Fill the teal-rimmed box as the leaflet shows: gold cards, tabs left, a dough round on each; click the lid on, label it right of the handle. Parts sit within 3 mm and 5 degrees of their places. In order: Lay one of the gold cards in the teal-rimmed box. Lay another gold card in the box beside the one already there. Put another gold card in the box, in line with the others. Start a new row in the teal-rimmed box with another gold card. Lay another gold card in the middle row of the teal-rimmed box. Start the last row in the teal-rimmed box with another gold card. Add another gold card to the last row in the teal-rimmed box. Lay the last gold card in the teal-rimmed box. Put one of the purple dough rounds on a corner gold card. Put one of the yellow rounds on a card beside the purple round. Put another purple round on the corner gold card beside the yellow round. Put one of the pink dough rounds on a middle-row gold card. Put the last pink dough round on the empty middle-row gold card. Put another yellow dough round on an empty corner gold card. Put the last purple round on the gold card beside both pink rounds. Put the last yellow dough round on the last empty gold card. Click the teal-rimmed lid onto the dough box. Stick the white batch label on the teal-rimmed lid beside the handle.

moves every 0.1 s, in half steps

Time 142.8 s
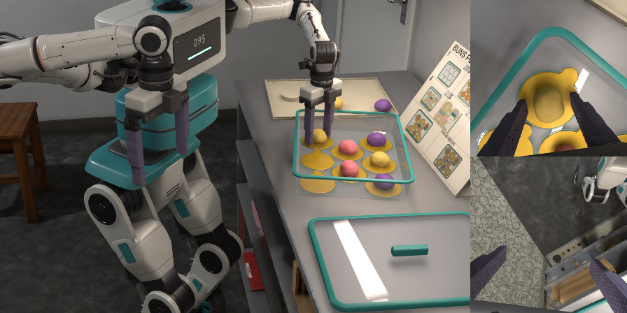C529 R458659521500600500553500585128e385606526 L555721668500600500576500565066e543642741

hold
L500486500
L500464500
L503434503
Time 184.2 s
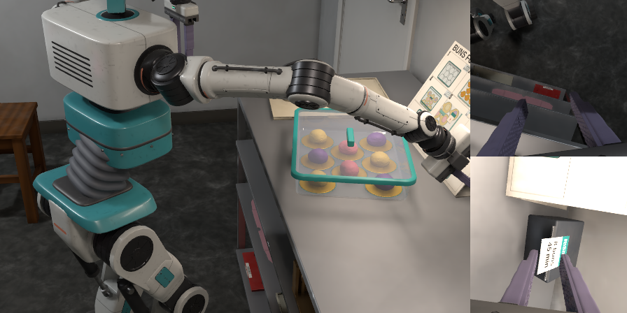C529 R646702573575564514563423511034e531623542 L454677719500600500445500584066e384627741

R516512504
R510508502
R506504500
R503502499
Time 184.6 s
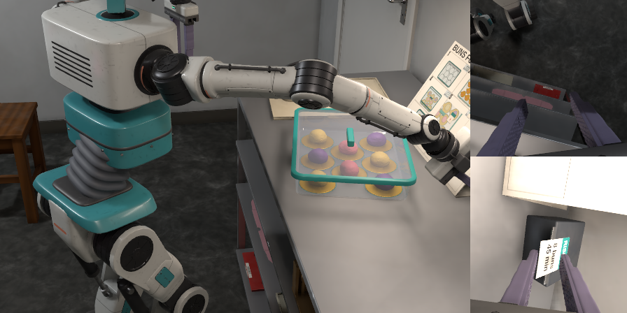C529 R648703573575564514563423511034e533625545 L454677719500600500445500584066e384627741

hold
hold
R500500500500500500466
hold
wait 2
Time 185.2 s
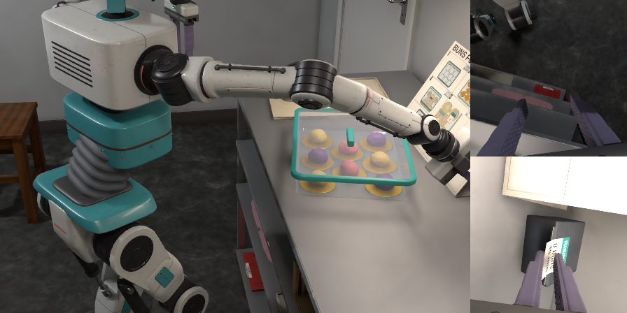C529 R648703573576564514563423511005e533625545 L454677719500600500445500584066e384627741

hold
hold
hold
R498500499
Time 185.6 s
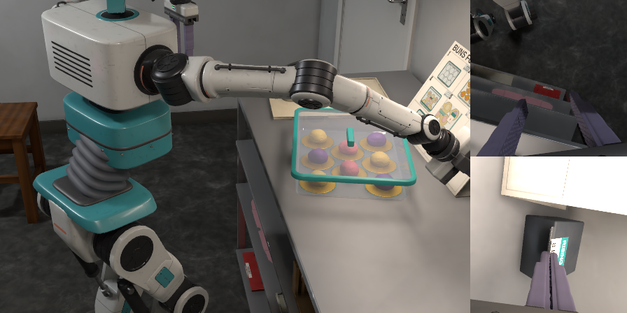C529 R648703573576564514563423512000e533625545 L454677719500600500445500584066e384627741

R498496499
R498490499
R497484501
R496480500
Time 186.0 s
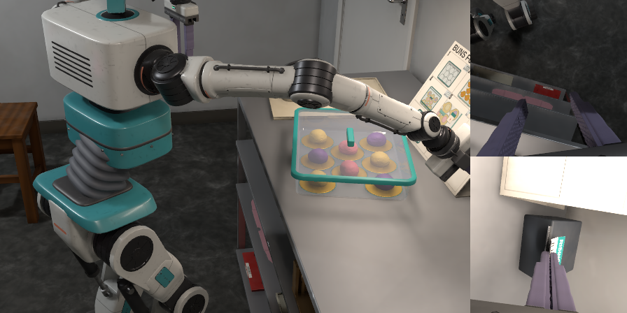C529 R648700573575564514563423511000e533624544 L454677719500600500445500584066e384627741

R494476500
R490476498
R488472497
R481466499
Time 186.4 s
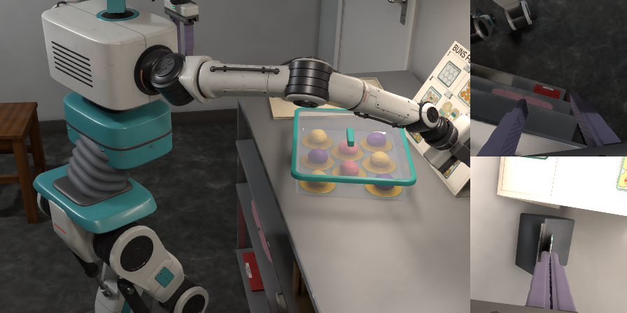C529 R645694573575564514563423512000e530622540 L454677719500600500445500584066e384627741

R471462503500502500500
R444466516499504502500e466510444
R421474531499506502500e460540432
R410486542500508500500
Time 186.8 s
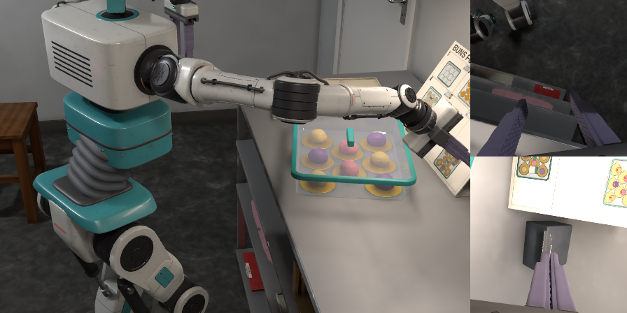C529 R631688578576565511564424509000e523625528 L454677719500600500445500584066e384627741

R406498547500510500500
R404504546500512500500
R404504546500514500500
R402504545500514500500
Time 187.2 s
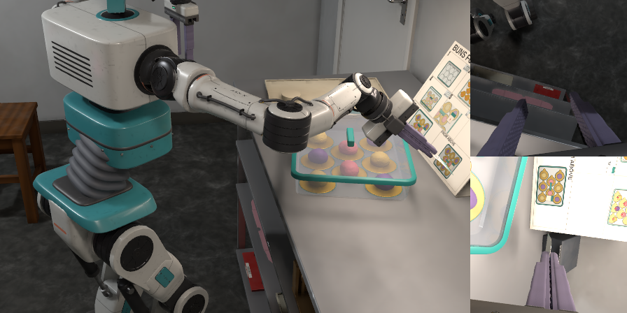C529 R613688587577564505564423504000e519637522 L454677719500600500445500584066e384627741

R401506542499514502500
R401510542499514502500e525418536
R402510545499512502500e531412553
R402510545499512502500e534418567
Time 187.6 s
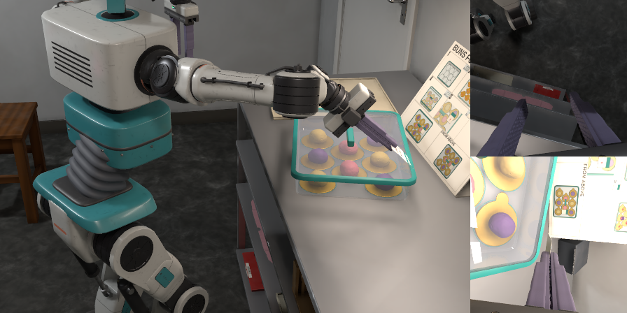C529 R592688597577563498563423498000e523622529 L454677719500600500445500584066e384627741

R405508544499510502500e534432582
R415510539499508504500
R428508534499506504500
R447506524499504502500
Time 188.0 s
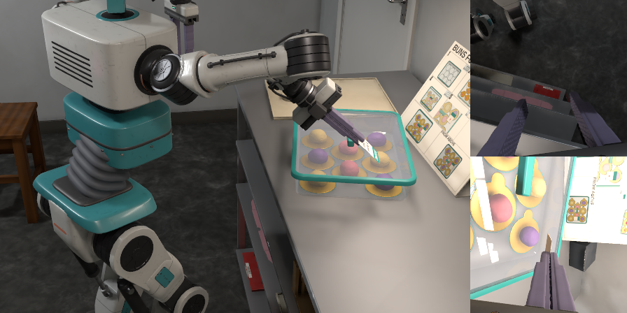C529 R572689606577563492563423494000e529610545 L454677719500600500445500584066e384627741

R464504516499502502500
R482504508
R494502504
hold
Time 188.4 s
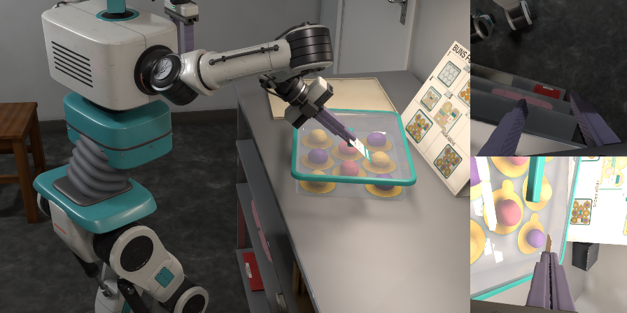C529 R569690608576564492564423493000e531608550 L454677719500600500445500584066e384627741

hold
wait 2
R502500501
hold
hold
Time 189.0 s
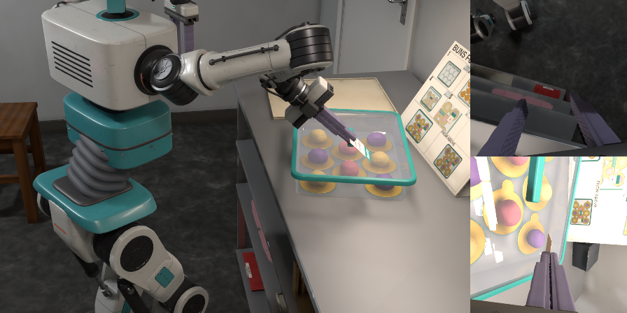C529 R569690608576564492564423493000e531608550 L454677719500600500445500584066e384627741

hold
R501510498
R501520496502502501500
R501520498
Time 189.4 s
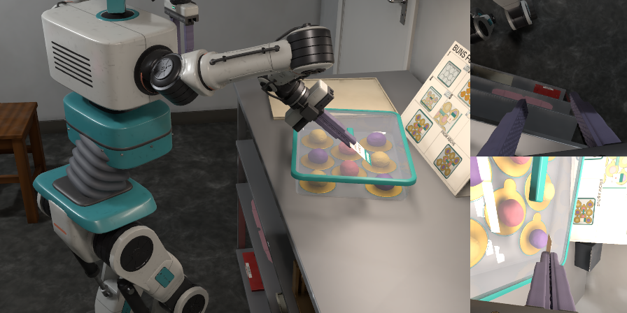C529 R569693608576564491564424492000e531609551 L454677719500600500445500584066e384627741

R500516500500500500500
R496514500
R491514501
R488514502
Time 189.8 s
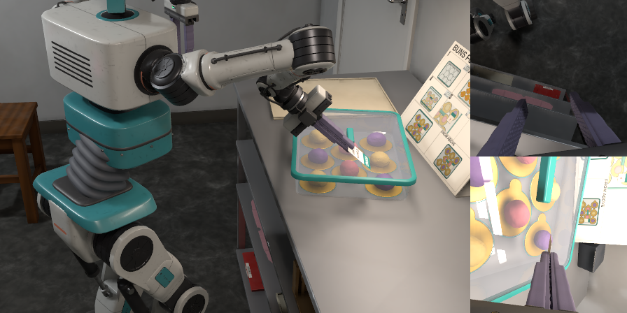C529 R568696608576564491564423493000e532610553 L454677719500600500445500584066e384627741

R490514503
R490514503
R491512501e503496514
R496508500e501494513
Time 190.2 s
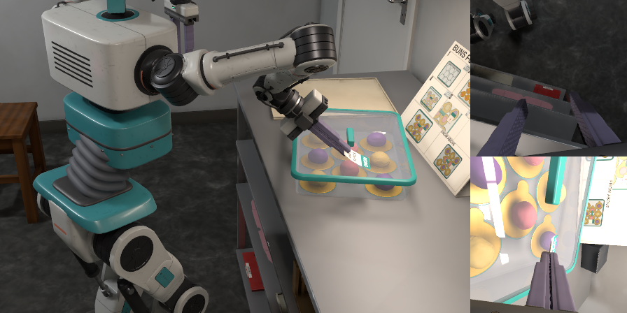C529 R566698608576564491564423493000e533610556 L454677719500600500445500584066e384627741

hold
hold
hold
R498500499
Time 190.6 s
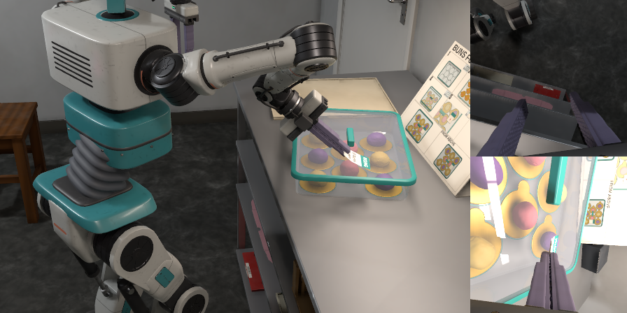C529 R566699608576564491564423493000e533610557 L454677719500600500445500584066e384627741

R496500499
R494506500
R493514501e503494520
R495518502e503490529
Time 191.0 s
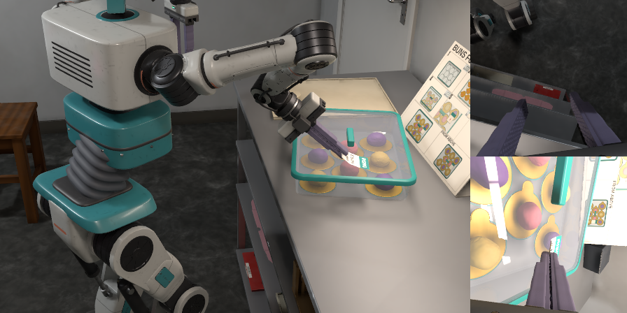C529 R565701608576564492564423493000e534609559 L454677719500600500445500584066e384628741

R496518500e503492525
R496514499
R498510499
hold
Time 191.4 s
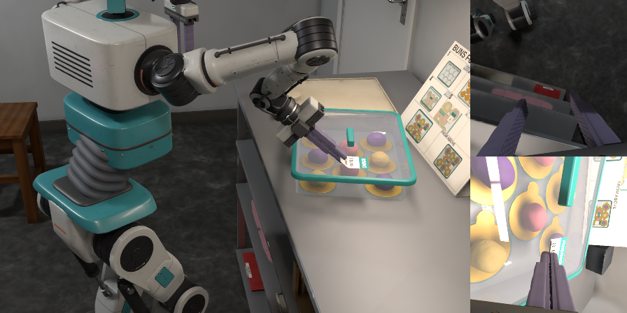C529 R564703608576564492564423493000e534609563 L454677719500600500445500584066e384627741

hold
R501498498
R501494498
hold
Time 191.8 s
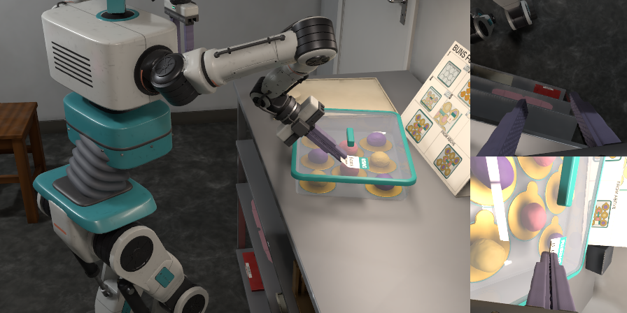C529 R564703608576564492564423493000e534609563 L454677719500600500445500584066e384627741

hold
hold
R500500500500500500513
hold
hold
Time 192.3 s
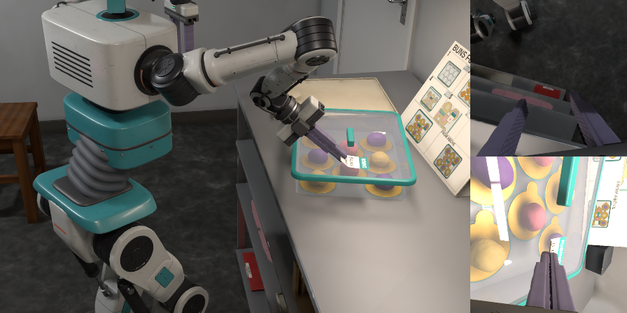C529 R564703608576564492564424493002e534608562 L454677719500600500445500584066e384627741

hold
hold
hold
R496500499
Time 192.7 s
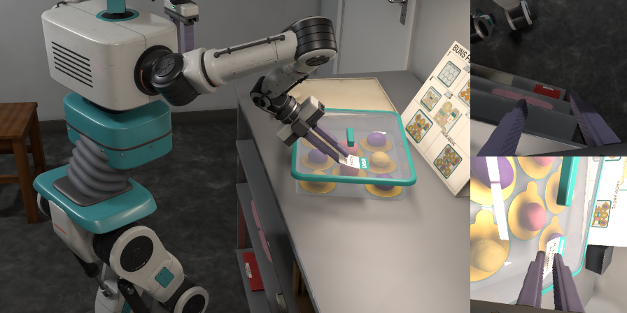C529 R564703608576564492564423493013e534608562 L454677719500600500445500584066e384627741

R491500501
R491500501
hold
hold
